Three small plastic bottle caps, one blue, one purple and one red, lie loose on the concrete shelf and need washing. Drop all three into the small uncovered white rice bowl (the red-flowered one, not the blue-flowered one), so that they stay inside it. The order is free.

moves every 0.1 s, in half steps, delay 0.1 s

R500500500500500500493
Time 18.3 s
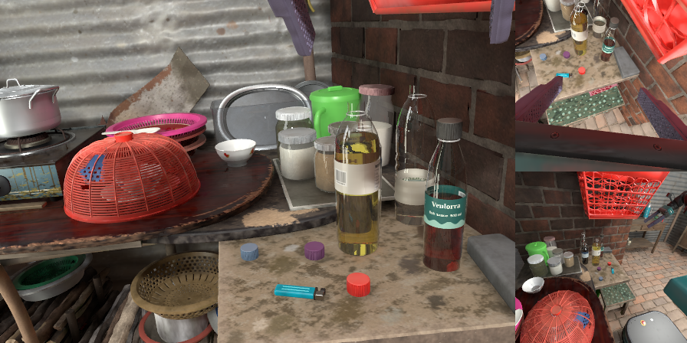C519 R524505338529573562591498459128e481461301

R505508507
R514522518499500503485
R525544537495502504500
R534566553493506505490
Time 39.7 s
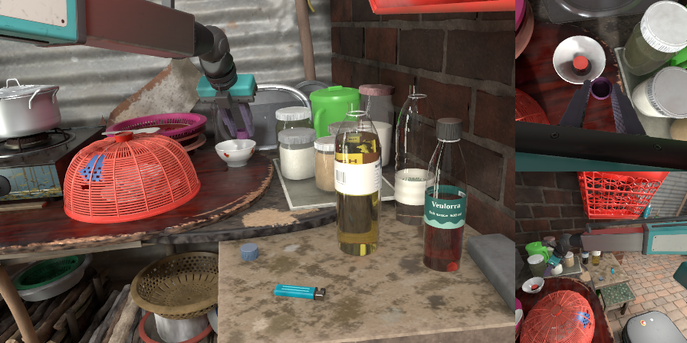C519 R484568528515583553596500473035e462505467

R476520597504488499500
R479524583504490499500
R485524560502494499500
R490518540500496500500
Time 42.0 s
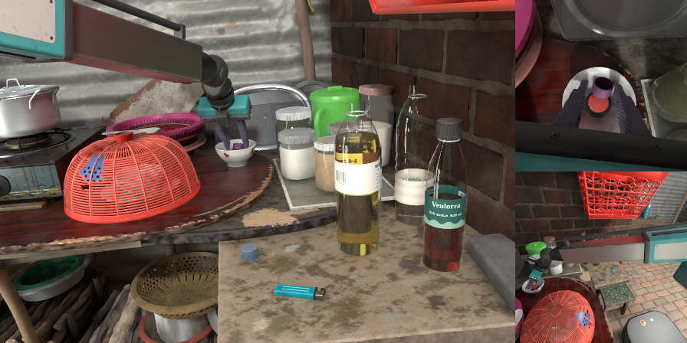C519 R478584552511582556598500482043e460519491

R502448473500502500500
R506454444498504501519
R508470417496506501500
R509486402496508501500
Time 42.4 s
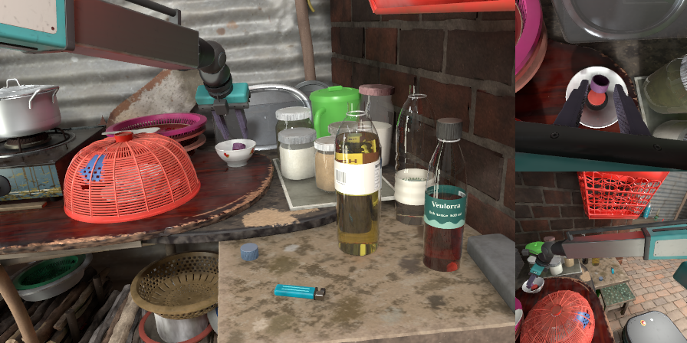C519 R479575546511583555598500480043e460511485

R509502396496510501500
R510508393496510501500
R510510393494508502500
R510514393494508502500
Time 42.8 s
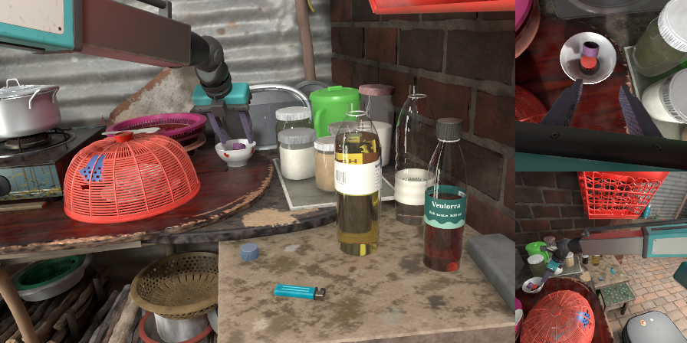C519 R481574524514584553596500474062e459509466

R510516395494508502500
R509516396496508501500
R509514396496508501500
R508516394494508502500
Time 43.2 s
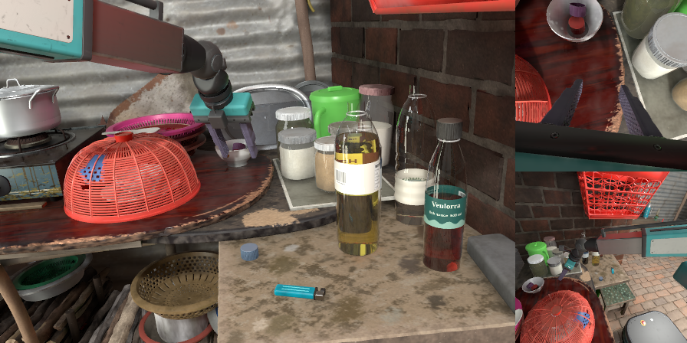C519 R483576502516586549595501468062e459510447

R510516395494508502500
R510518395494508502500
R510520395494508502500
R510520395494508502500
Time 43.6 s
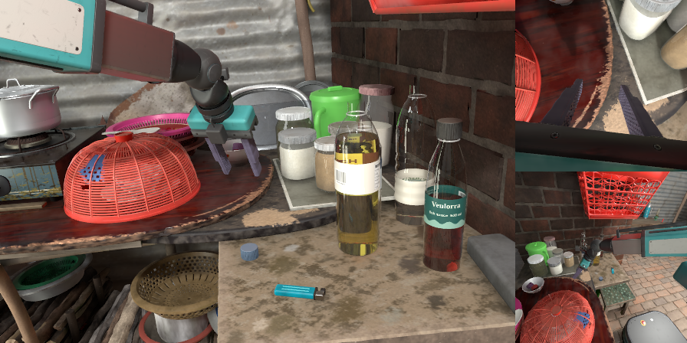C519 R485580480517587546593501463062e458511428

R509518396494508502500
R506518395494508502500
R504518395494508502500
R503518398494510502500
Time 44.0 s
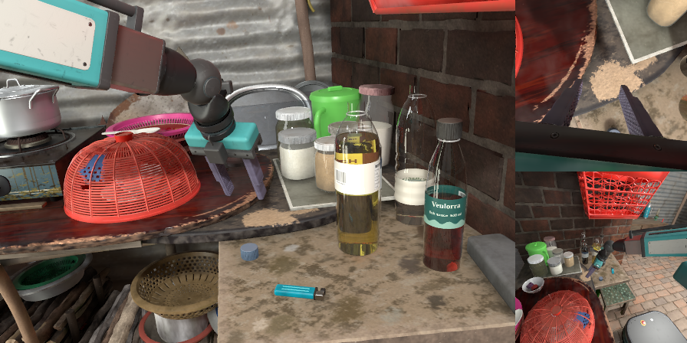C519 R486584457518589542591502457062e458513410

R501522409496510501500
R501526426499510498500
R501528454500510496500
R502526478500510496500
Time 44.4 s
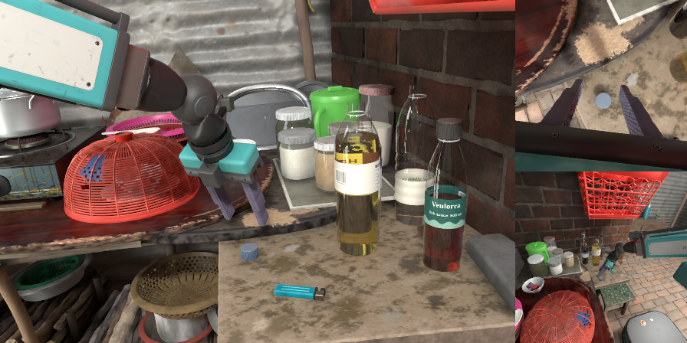C519 R487589438521590540587501451062e455515395

R502516493
hold
hold
R500516500
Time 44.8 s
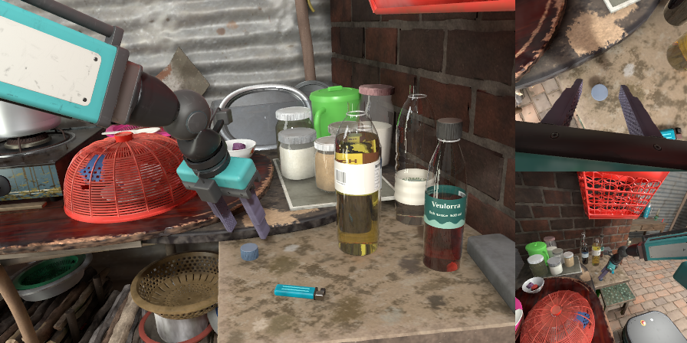C519 R487592435524589539585500448062e454518393

R500532500
R500538500
R500536500500500500465
R500530500
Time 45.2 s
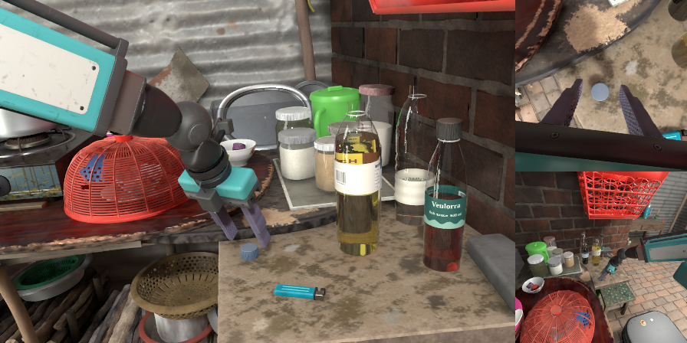C519 R487597435524589539585500448062e454523393

R500520500
R500510500
hold
hold
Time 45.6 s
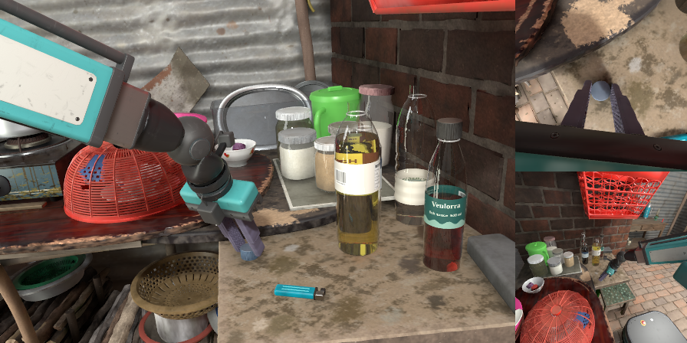C519 R487602435524589539585500448032e454527394

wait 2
R501484502
R500464504
R498444516500498500500
R498436527502496499500
